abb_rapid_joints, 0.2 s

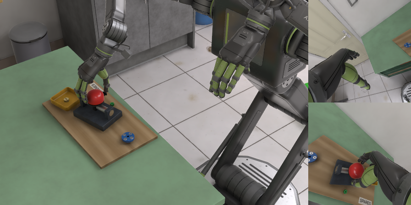R joints 116 61 -124 116 -120 58 -109, 496 -280 931, -1 -1 -100, 100 -10 -1, 66, tips 15 6 125, 24 87 126, 6 87 126, -10 40 66, -22 39 59. L joints 125 54 -76 122 95 -100 68, 378 188 1184, 0 0 -100, -100 0 0, 96, tips 15 12 123, 21 -106 124, 4 -106 125, -13 -107 122, -28 -104 102. Torso joints 382. Base. Camera 1082 761 1847, -48 -60 -63, -76 65 -3
T_ROB_R: MoveAbsJ [115.9,61.2,-124.3,116.4,-119.9,58.1,-109.0], vmax, fine, tool0;
T_ROB_R: g_MoveTo 66.0;
T_ROB_R: Set_thumb [15.2,6.3,124.5];
T_ROB_R: Set_index [23.7,87.3,125.9];
T_ROB_R: Set_middle [6.4,87.3,125.7];
T_ROB_R: Set_ring [-9.7,40.0,65.6];
T_ROB_R: Set_little [-21.7,38.7,59.2];
T_ROB_L: MoveAbsJ [124.7,53.8,-76.5,121.5,94.8,-100.4,68.1], vmax, fine, tool0;
T_ROB_L: g_MoveTo 96.0;
T_ROB_L: Set_thumb [15.0,12.0,123.1];
T_ROB_L: Set_index [21.1,-105.7,124.2];
T_ROB_L: Set_middle [4.0,-106.2,125.3];
T_ROB_L: Set_ring [-12.5,-106.9,121.5];
T_ROB_L: Set_little [-28.1,-104.4,102.2];
Set_torso [381.8];
Set_base [0.0,0.0,0.0];

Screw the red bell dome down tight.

T_ROB_R: MoveAbsJ [115.8,65.3,-124.9,112.7,-109.6,45.7,-136.6], vmax, fine, tool0;
T_ROB_R: g_MoveTo 65.8;
T_ROB_R: Set_thumb [15.4,6.8,124.6];
T_ROB_R: Set_index [23.7,87.1,125.9];
T_ROB_R: Set_middle [6.4,87.3,125.8];
T_ROB_R: Set_ring [-9.7,39.9,65.6];
T_ROB_R: Set_little [-21.4,38.9,58.9];
T_ROB_L: MoveAbsJ [124.6,53.8,-76.5,121.5,94.8,-100.5,68.0], vmax, fine, tool0;
Set_base [0.1,-0.1,0.0];
